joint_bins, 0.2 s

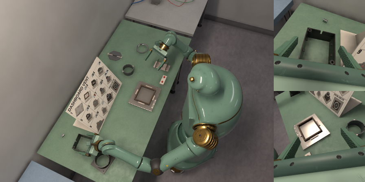R joints 6 43 37 139 -123 111 -53, 379 -295 179, 53 63 -57, 76 -65 0, 110. L joints 59 28 -33 71 -158 57 -7, 756 267 79, 83 -18 -54, -21 -98 0, 110. Torso joints 294. Base. Camera 344 605 1406, 8 -48 -87, -99 -10 -4

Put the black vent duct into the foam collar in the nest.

127 127 128 129 128 128 128 255 138 120 121 103 139 114 122 255 129 128 128 128
